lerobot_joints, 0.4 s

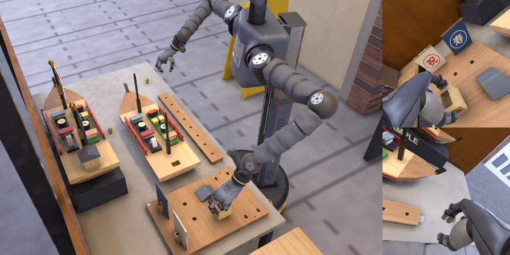R joints 42 80 -64 133 36 -60 65, 430 -300 114, 0 0 -100, 100 0 0, 30, tips 15 24 124, 24 69 125, 6 70 125, -10 40 66, -21 39 60. L joints 60 111 -103 109 44 -16 56, 310 591 64, 0 0 -100, -94 -35 0, 53, tips 15 -12 124, 23 -80 125, 6 -80 125, -10 -40 61, -21 -40 55. Torso joints 726. Base. Camera 532 1384 1205, -10 -73 -67, -99 15 -1
{"right_j1.pos": 42.1, "right_j2.pos": 79.8, "right_j3.pos": -64.3, "right_j4.pos": 132.8, "right_j5.pos": 35.6, "right_j6.pos": -60.0, "right_j7.pos": 65.3, "right_grip.pos": 32, "right_thumb_x.pos": 15.2, "right_thumb_y.pos": 24.0, "right_thumb_z.pos": 124.4, "right_index_x.pos": 23.7, "right_index_y.pos": 69.3, "right_index_z.pos": 125.1, "right_middle_x.pos": 6.0, "right_middle_y.pos": 69.6, "right_middle_z.pos": 125.3, "right_ring_x.pos": -9.8, "right_ring_y.pos": 40.3, "right_ring_z.pos": 65.9, "right_little_x.pos": -21.5, "right_little_y.pos": 38.9, "right_little_z.pos": 59.6, "left_j1.pos": 60.0, "left_j2.pos": 111.4, "left_j3.pos": -103.2, "left_j4.pos": 109.2, "left_j5.pos": 44.3, "left_j6.pos": -16.0, "left_j7.pos": 56.1, "left_grip.pos": 55, "left_thumb_x.pos": 15.5, "left_thumb_y.pos": -11.7, "left_thumb_z.pos": 124.5, "left_index_x.pos": 23.4, "left_index_y.pos": -79.7, "left_index_z.pos": 125.5, "left_middle_x.pos": 6.5, "left_middle_y.pos": -79.8, "left_middle_z.pos": 125.2, "left_ring_x.pos": -10.1, "left_ring_y.pos": -40.1, "left_ring_z.pos": 61.0, "left_little_x.pos": -21.1, "left_little_y.pos": -40.1, "left_little_z.pos": 55.1, "t1.pos": 725.5, "forward.pos": 0.0, "left.pos": 0.0, "turn_left.pos": 0.0}

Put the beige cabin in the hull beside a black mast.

{"right_j1.pos": 42.1, "right_j2.pos": 79.7, "right_j3.pos": -64.3, "right_j4.pos": 132.7, "right_j5.pos": 35.6, "right_j6.pos": -60.0, "right_j7.pos": 65.3, "right_grip.pos": 32, "right_thumb_x.pos": 15.3, "right_thumb_y.pos": 23.7, "right_thumb_z.pos": 124.4, "right_index_x.pos": 23.8, "right_index_y.pos": 69.8, "right_index_z.pos": 125.2, "right_middle_x.pos": 5.9, "right_middle_y.pos": 69.7, "right_middle_z.pos": 125.2, "right_ring_x.pos": -10.6, "right_ring_y.pos": 40.3, "right_ring_z.pos": 65.9, "right_little_x.pos": -21.3, "right_little_y.pos": 38.9, "right_little_z.pos": 60.2, "left_j1.pos": 62.6, "left_j2.pos": 110.2, "left_j3.pos": -96.7, "left_j4.pos": 119.9, "left_j5.pos": 42.4, "left_j6.pos": -30.5, "left_j7.pos": 61.5, "left_grip.pos": 40, "left_thumb_x.pos": 16.4, "left_thumb_y.pos": -29.7, "left_thumb_z.pos": 122.4, "left_index_x.pos": 22.6, "left_index_y.pos": -70.5, "left_index_z.pos": 124.6, "left_middle_x.pos": 6.3, "left_middle_y.pos": -70.5, "left_middle_z.pos": 123.4, "left_ring_x.pos": -10.0, "left_ring_y.pos": -41.0, "left_ring_z.pos": 57.4, "left_little_x.pos": -21.4, "left_little_y.pos": -40.9, "left_little_z.pos": 52.6, "t1.pos": 725.5, "forward.pos": 0.1, "left.pos": 0.0, "turn_left.pos": 0.0}
